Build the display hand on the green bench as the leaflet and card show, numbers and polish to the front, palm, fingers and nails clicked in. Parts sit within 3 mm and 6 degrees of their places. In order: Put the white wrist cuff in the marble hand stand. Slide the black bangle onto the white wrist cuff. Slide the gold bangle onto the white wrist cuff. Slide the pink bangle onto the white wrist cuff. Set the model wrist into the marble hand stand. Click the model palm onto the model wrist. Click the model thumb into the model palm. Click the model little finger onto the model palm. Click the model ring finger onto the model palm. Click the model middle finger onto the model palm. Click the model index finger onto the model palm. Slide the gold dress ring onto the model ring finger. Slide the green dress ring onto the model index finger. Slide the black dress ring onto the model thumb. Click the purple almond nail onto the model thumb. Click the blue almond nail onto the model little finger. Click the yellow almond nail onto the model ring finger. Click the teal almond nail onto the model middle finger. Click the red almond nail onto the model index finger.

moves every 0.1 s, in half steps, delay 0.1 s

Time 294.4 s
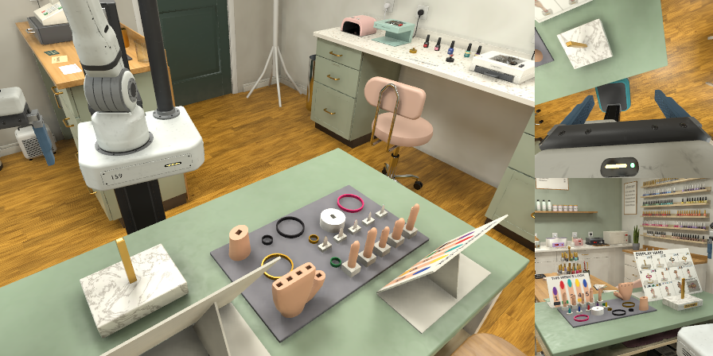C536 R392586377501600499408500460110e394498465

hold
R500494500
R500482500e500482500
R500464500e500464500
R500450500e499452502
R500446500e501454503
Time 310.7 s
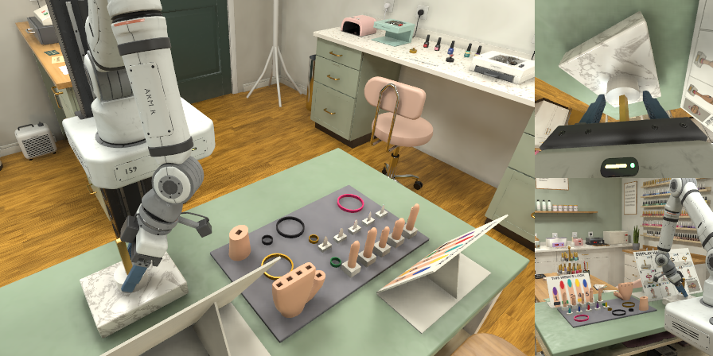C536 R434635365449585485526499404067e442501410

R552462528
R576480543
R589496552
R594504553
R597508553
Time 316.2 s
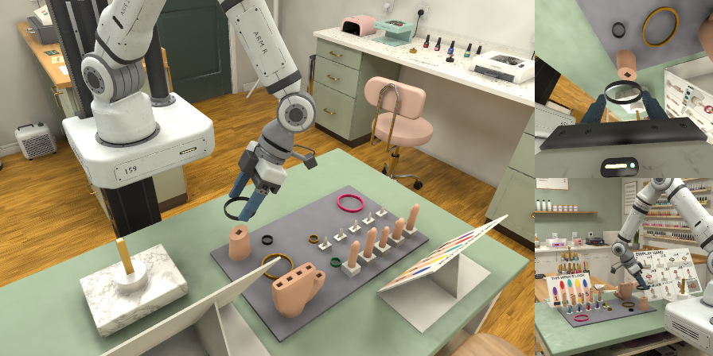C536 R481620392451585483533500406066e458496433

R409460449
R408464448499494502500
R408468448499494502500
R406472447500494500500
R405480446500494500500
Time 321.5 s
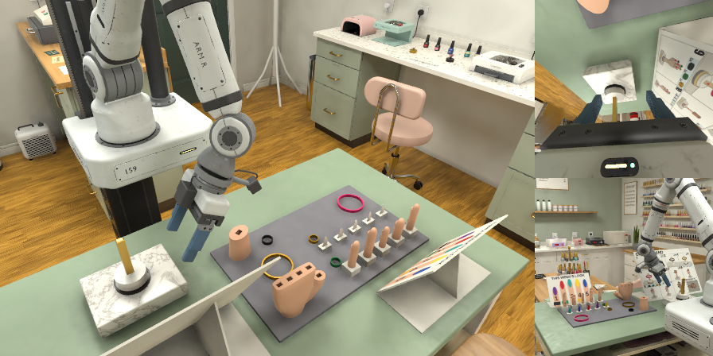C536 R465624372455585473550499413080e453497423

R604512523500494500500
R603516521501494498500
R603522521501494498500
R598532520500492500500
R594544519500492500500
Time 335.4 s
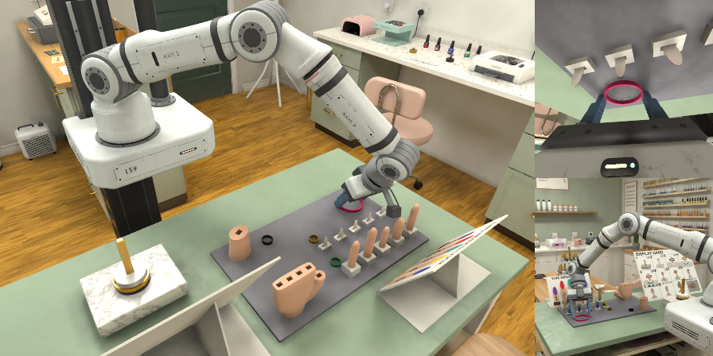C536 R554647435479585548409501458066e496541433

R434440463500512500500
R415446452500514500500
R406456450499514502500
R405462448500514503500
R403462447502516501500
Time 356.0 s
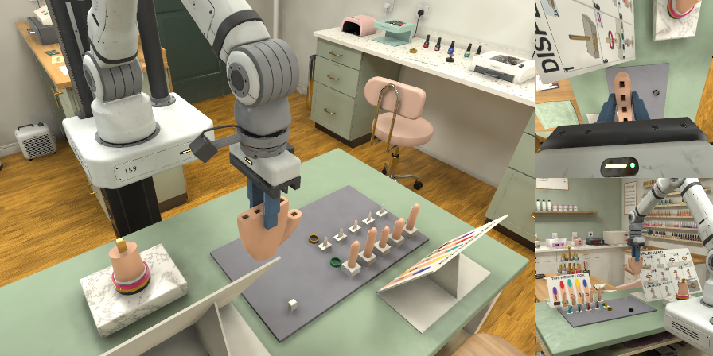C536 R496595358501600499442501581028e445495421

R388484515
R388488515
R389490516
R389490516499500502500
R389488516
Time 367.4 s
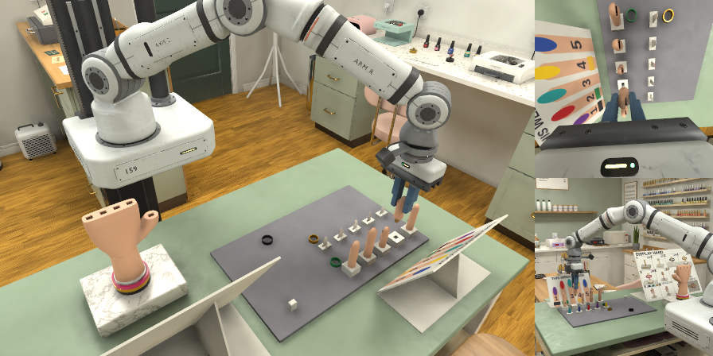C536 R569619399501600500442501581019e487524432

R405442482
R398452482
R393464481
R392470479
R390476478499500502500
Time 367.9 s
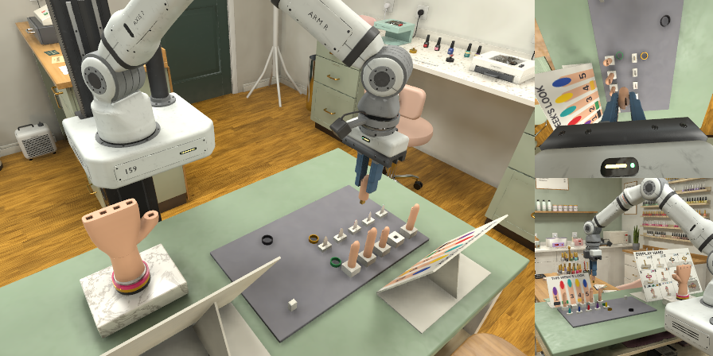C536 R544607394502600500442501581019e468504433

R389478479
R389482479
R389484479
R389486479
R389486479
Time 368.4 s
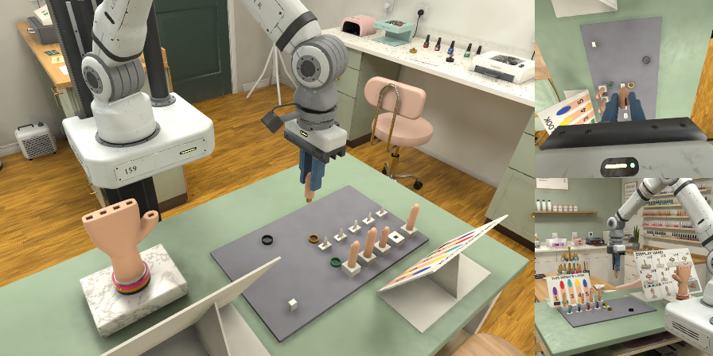C536 R515602388502600500442501581019e450491434

R389484479
R389484479
R389484479
R389486479
R390486478
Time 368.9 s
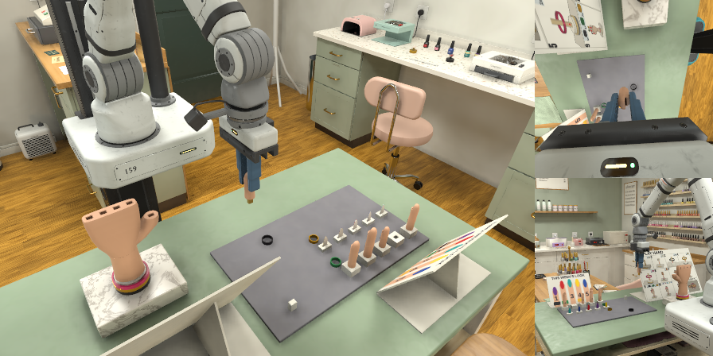C536 R487598383502600499442501581019e433483438

R390486478
R390484478
R390486478
R396488480
R411494482499500502500
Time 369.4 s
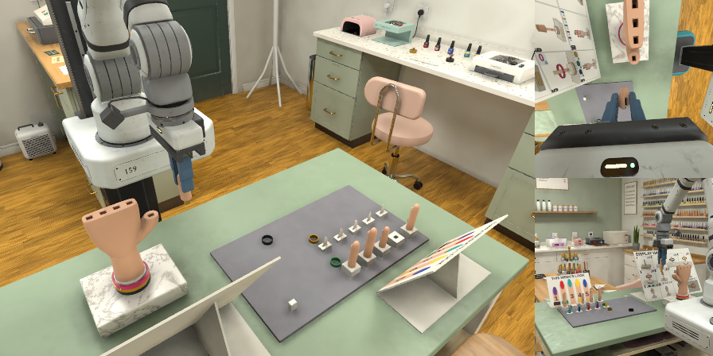C536 R461595378502600499442502581019e422480441

R441508486
R470520493
R490518497
hold
hold
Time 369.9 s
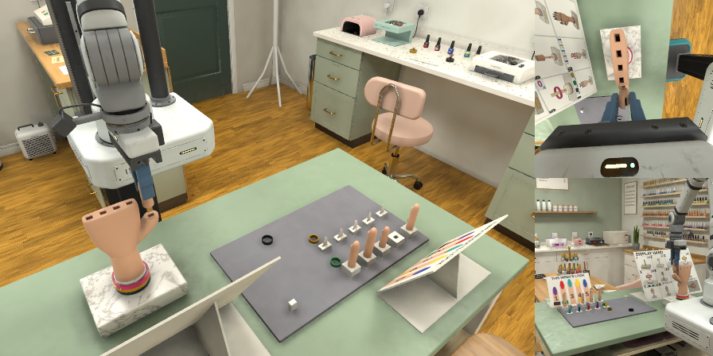C536 R447597375501600499442502582019e418479442

hold
hold
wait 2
R501504498
R501508498502500501500
R501508498
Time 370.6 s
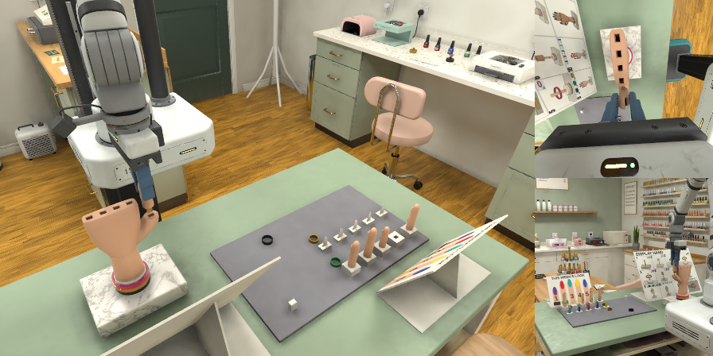C536 R447598375501600499442502581019e418480441

R501508498
R500508500
R500510500
R500512500
R500514500
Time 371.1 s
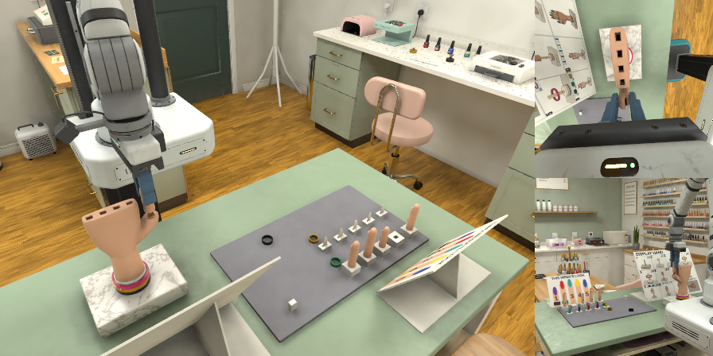C536 R448600375500600499442501581019e420480439

R500512500
R500510500
R500510500
R500514500
R500520500
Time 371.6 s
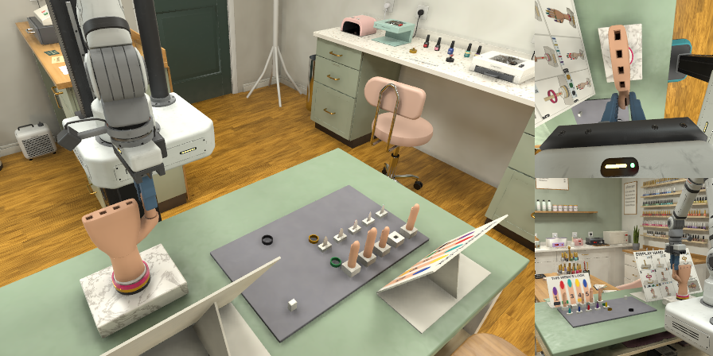C536 R448603375500600499442501581019e420481437

R500522500
R500522500
R500520500
R500508500
R500494500
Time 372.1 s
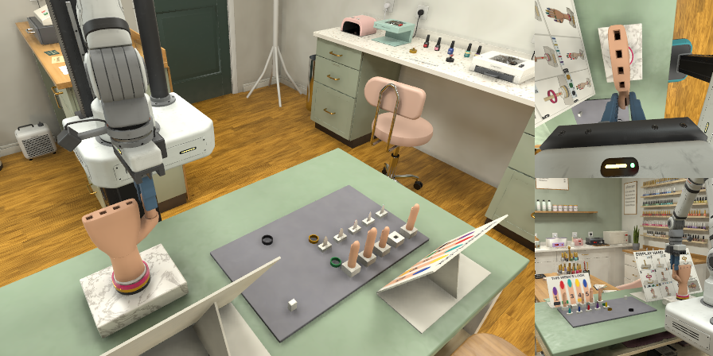C536 R448603375501600499442501582019e420481437

R500492500
hold
hold
R500492500500500500510
R500492500500500500509
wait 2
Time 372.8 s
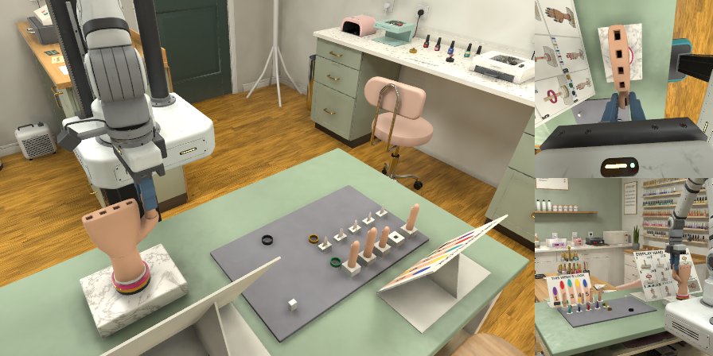C536 R448602375501600499442501582026e420481438

hold
hold
hold
hold
R500478500
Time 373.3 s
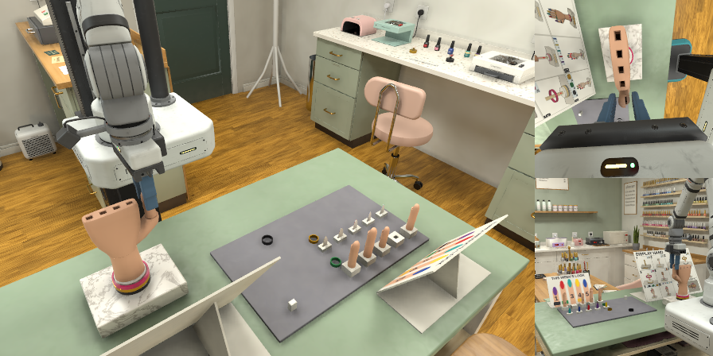C536 R448602375500600499442501582028e420481438

R503454500
R512442502
R525446505
R556472508
R585500511
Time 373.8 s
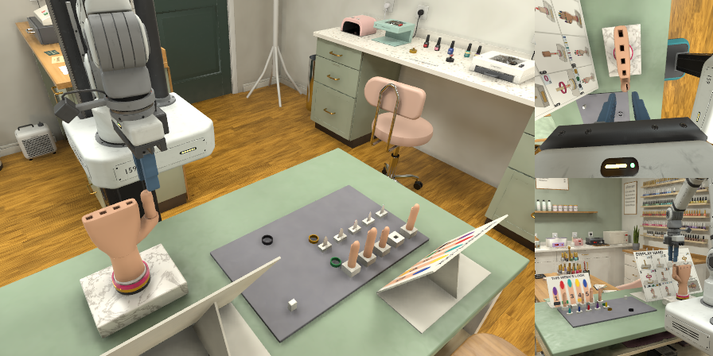C536 R451591375501600499442501582028e418479444

R603524514
R609532514
R609534516
R611536518
R612536516
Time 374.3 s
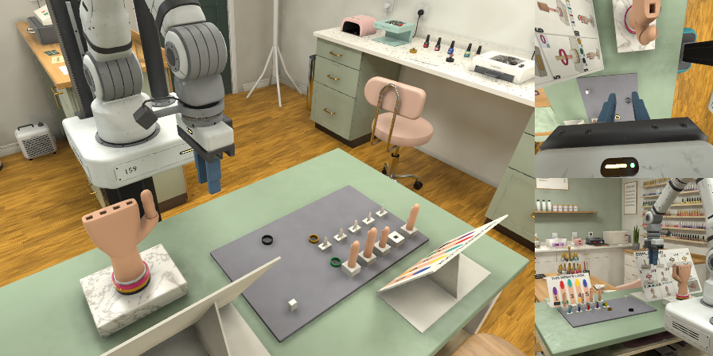C536 R478597380500600500442500581028e429482438

R611536515
R609536516
R609536516
R612536516
R612536516
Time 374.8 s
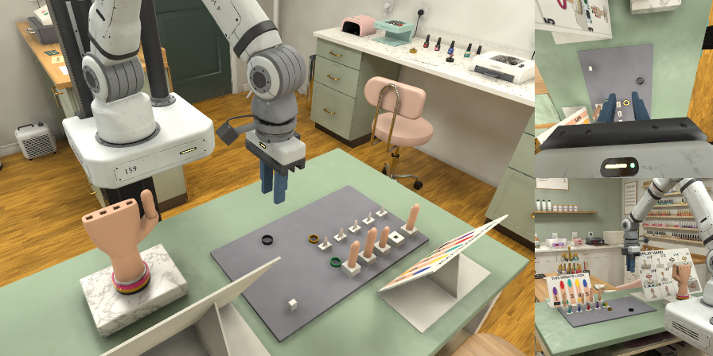C536 R506606384500600500442500582028e447490432

R611536515
R609536516
R609536516
R612538516
R611538515
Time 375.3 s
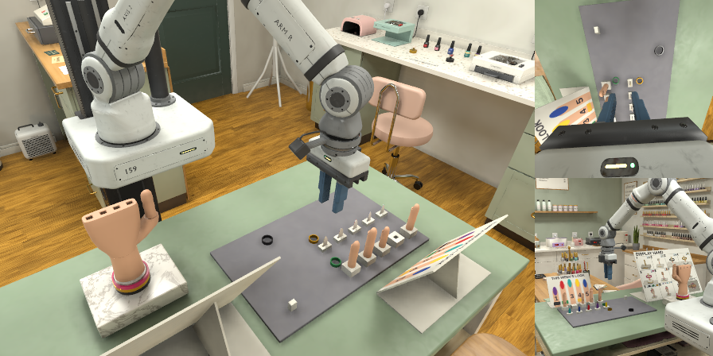C536 R537616389500600500442500582028e470507429

R611538515
R606538514
R598542515
R570544510
R540542505
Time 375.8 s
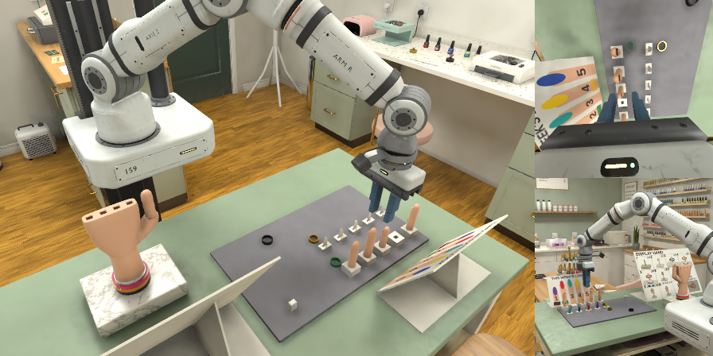C536 R562626393500600500442500581028e487527428

R517526501
hold
R500500500
hold
hold
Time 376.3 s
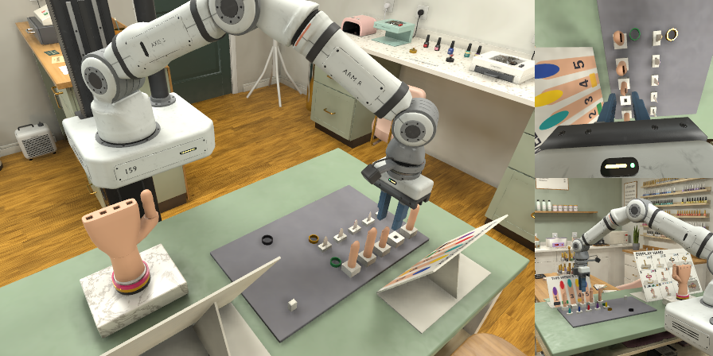C536 R565630393500600500442500581028e489530428

hold
R499516502
R497534500
R497546500
R500542500
R500532500
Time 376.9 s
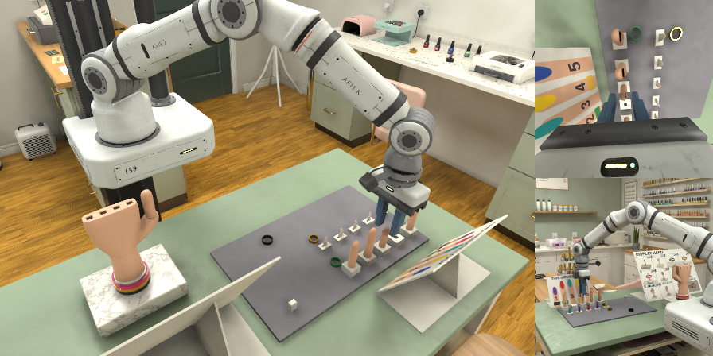C536 R564635393500600500442500581028e490533428

R502518501
R500508500
hold
R500500500500500500472
hold
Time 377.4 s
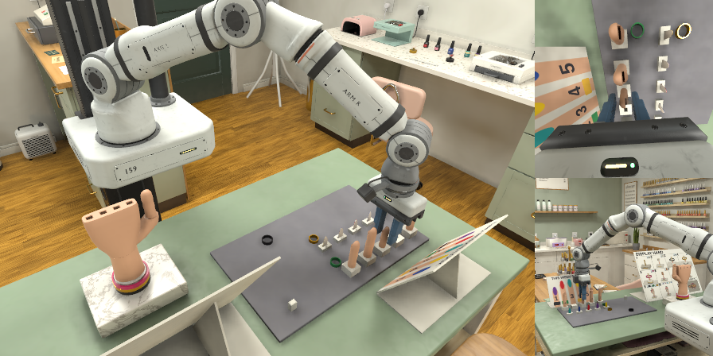C536 R565640393501600500442500581028e491536427

hold
R499498502
hold
hold
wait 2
R500484500
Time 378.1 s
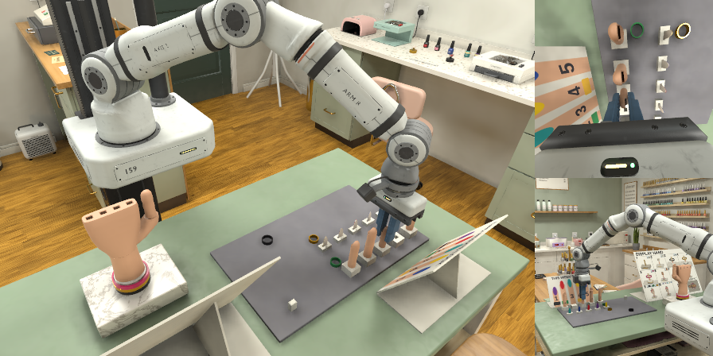C536 R564640393500600500442500581014e491536427

R500466500
R500446500
R497432500
R488412495
R474398494
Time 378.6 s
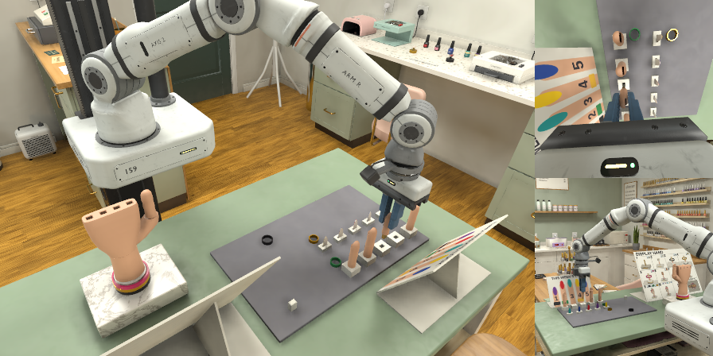C536 R564626393501600500442500581014e487528429

R452400488
R431410486
R413426479
R404436477
R397448476
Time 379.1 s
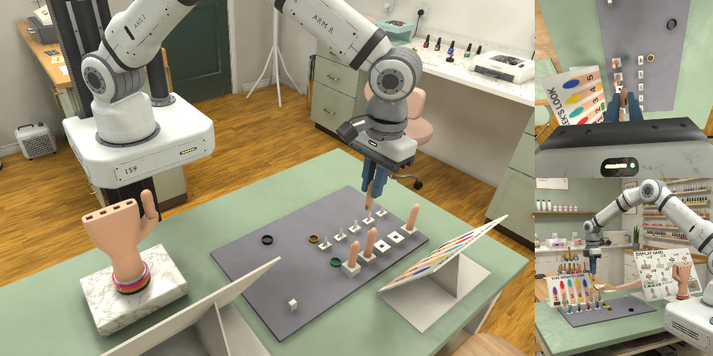C536 R546604388501600500442501581014e471507430

R394454476
R392460476
R390464475
R389470477
R389472474
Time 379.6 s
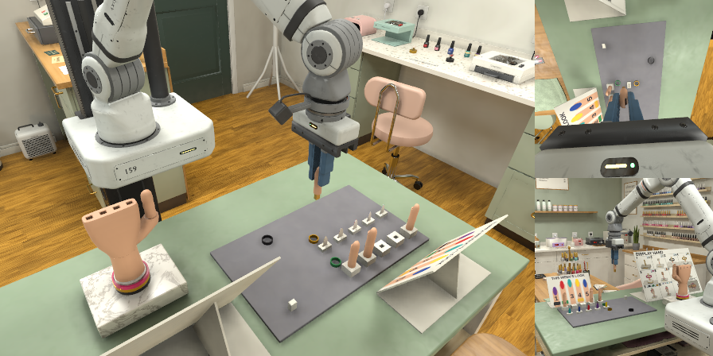C536 R518594382501600500442501581014e452493432

R389474474
R389474474
R389474474
R389472474
R387474475
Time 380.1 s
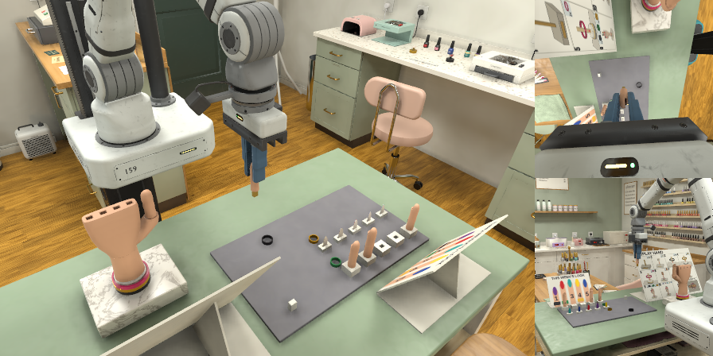C536 R492588376501600500442501581014e438486435

R387478475
R386482474
R387486473
R387490473
R387492473
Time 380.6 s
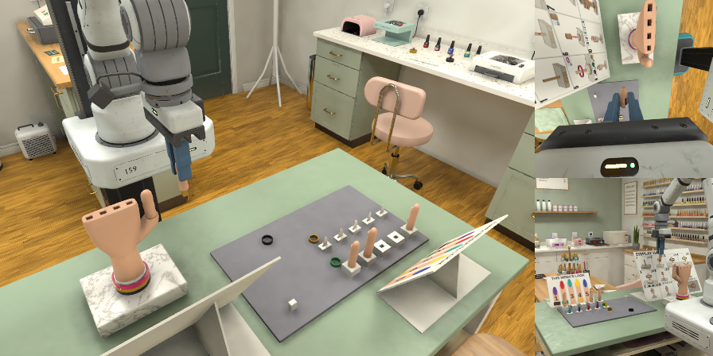C536 R460583369501600500442501581014e421480441

R386496474
R387498473
R391502474
R403504475
R433516483
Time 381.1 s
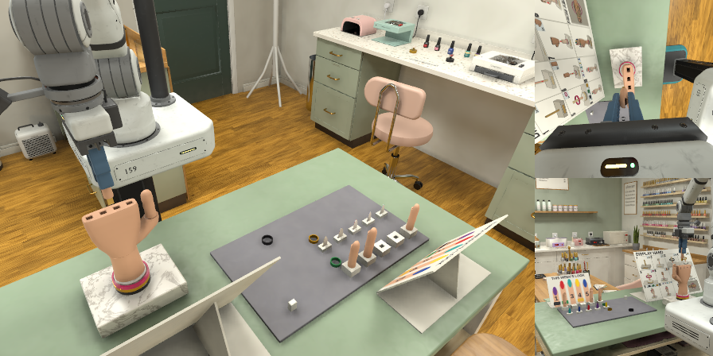C536 R433583362501600500442501581014e413479442

R467526490
R490520497
R498508499
hold
hold
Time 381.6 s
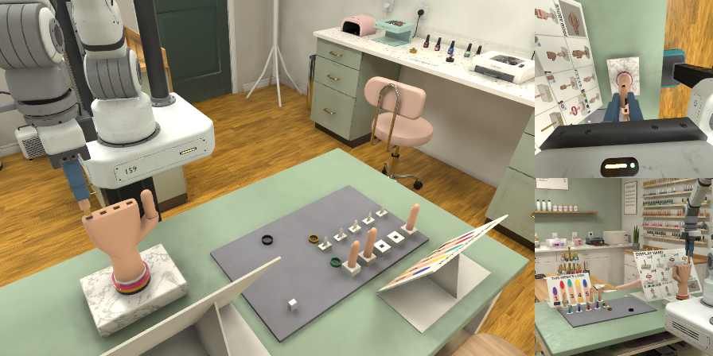C536 R428586361500600499442501581014e413480439

hold
hold
hold
R498504499
R498506499
R500508500
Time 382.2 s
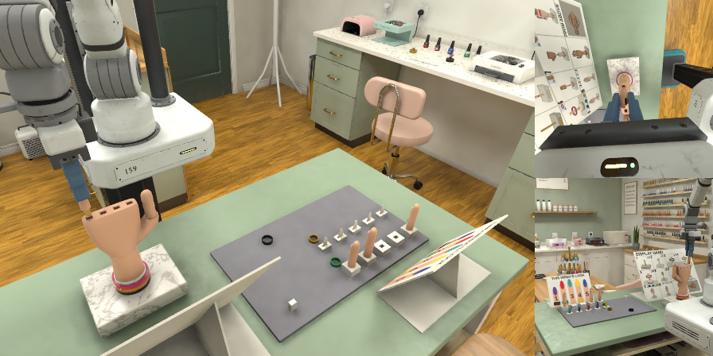C536 R428587361500600499442501581014e413480439

R500508500
R500508500
R500510500
R500512500
R500514500
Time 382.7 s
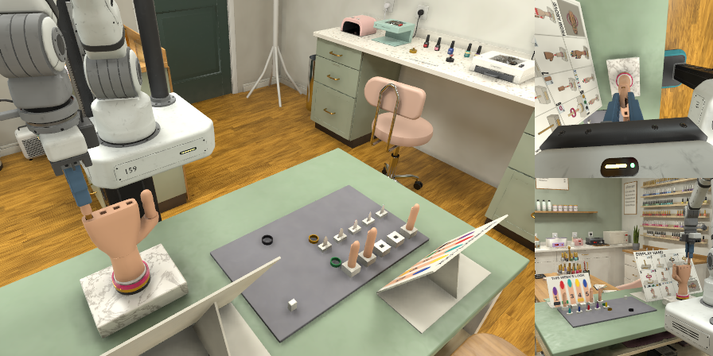C536 R428589361500600499442501581014e413480438

R500510500
R500508500
R500510500
R500516500
R500520500
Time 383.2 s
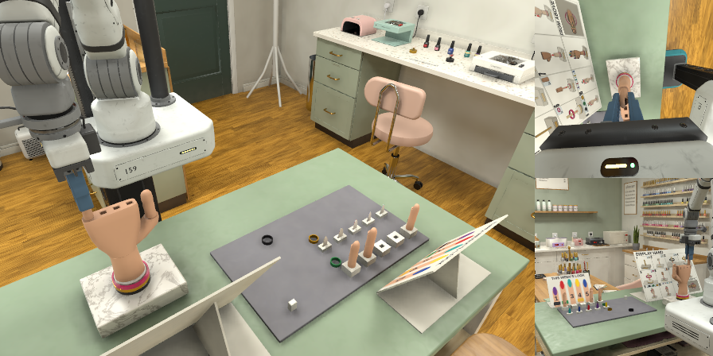C536 R428592361500600499442501581014e413480436

R500522500
R500522500
R500520500
R500508500
R500494500
R499492502
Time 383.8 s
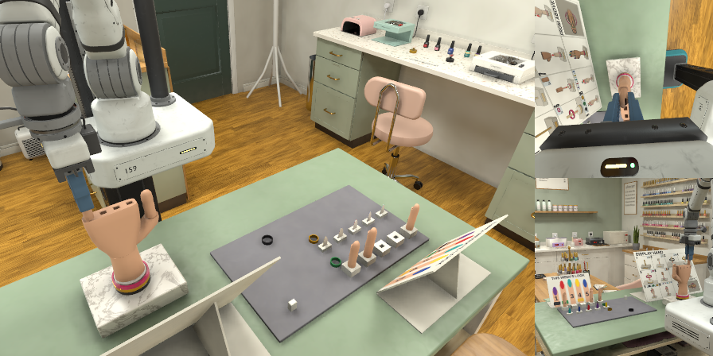C536 R428592361500600499442501581014e413481437

hold
hold
R500492500500500500510
R500492500500500500509
hold
hold
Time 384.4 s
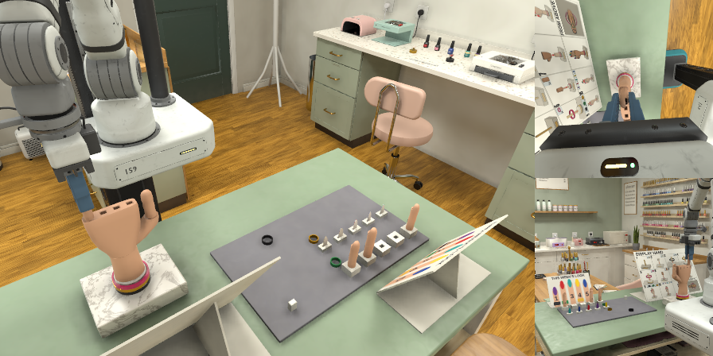C536 R428591361500600499442501581021e413480437

hold
hold
R499500502
hold
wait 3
R500478500
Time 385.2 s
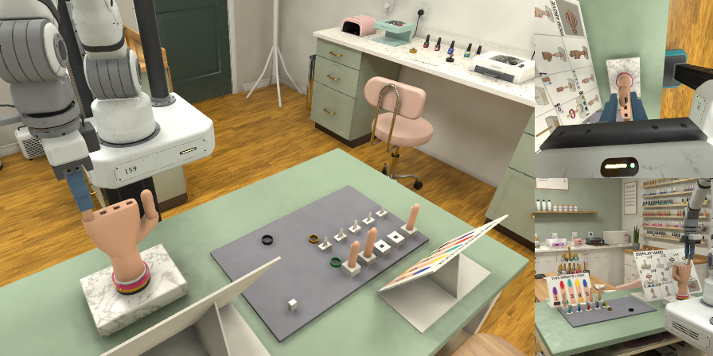C536 R428591361500600499442501581023e413480437

R502456501
R509442502
R522446505500500500505
R551468514
R578496522
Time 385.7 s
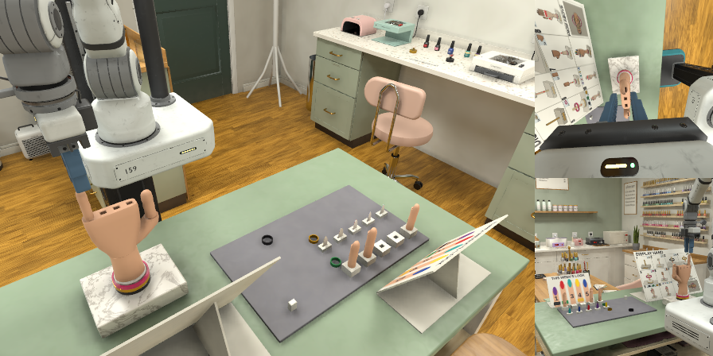C536 R430581362501600499442501581026e413479442

R596518529
R602528528
R603532530500500500500
R605532531
R605534531
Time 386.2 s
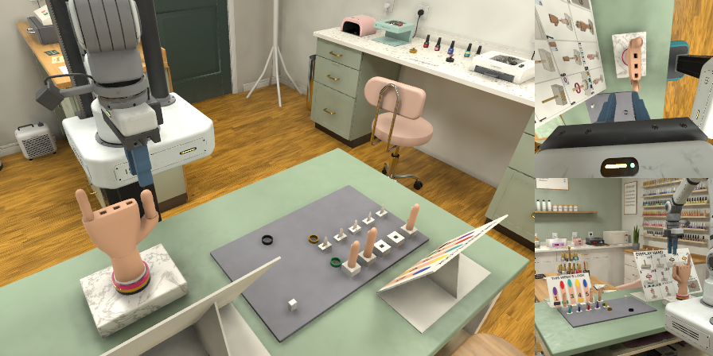C536 R453584368500600499442501581028e419480442

R605534531
R605534531
R605532531
R605532528
R605534528
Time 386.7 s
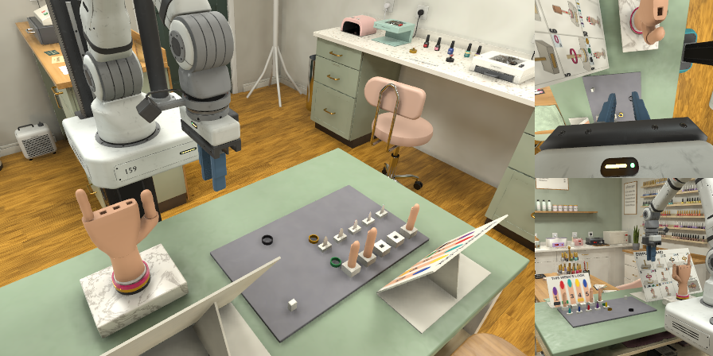C536 R480592377500600499442500581028e431483437

R605534528
R605534531
R603532530
R603532530
R605534528
